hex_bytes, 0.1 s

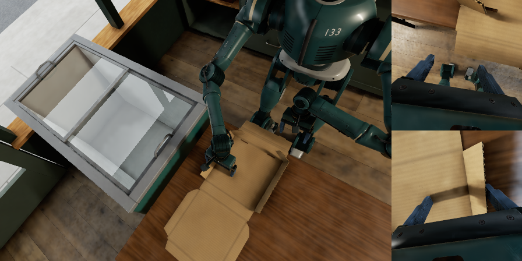R -94 961 287, -13 99 -10, -82 -5 57, 109. L 219 944 400, -7 97 -23, -81 8 59, 90. Base. Camera 1800, -18 88 43, 98 20 0

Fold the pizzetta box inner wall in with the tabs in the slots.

8007FB8078008008000007FF8018048008008002D8800800800
